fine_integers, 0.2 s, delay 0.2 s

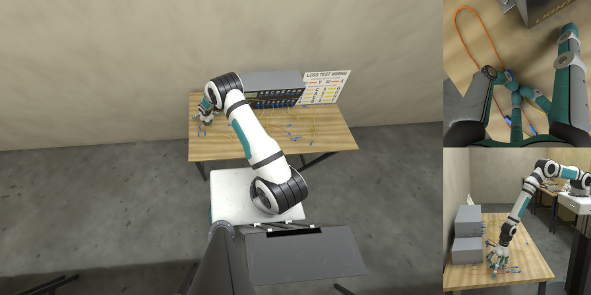R 673 245 7, 30 4 -95, -95 -12 -31, 8, tips 0 -10 130, 100 -32 140, 8 9 131, -9 9 131, -97 -32 141. Base. Camera 3 184 950, 41 -3 -91, -8 -100 0
67345,24459,701,-21676,19158,-2978,763,0,-1047,12974,9995,-3244,13997,806,932,13117,-852,935,13122,-9739,-3175,14123,0,0,0

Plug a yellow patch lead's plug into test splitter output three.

67285,24342,5295,-21666,19159,-3007,675,0,-1048,13052,10195,-3345,13796,673,935,13046,-645,929,13136,-9718,-3125,14083,-10,9,1
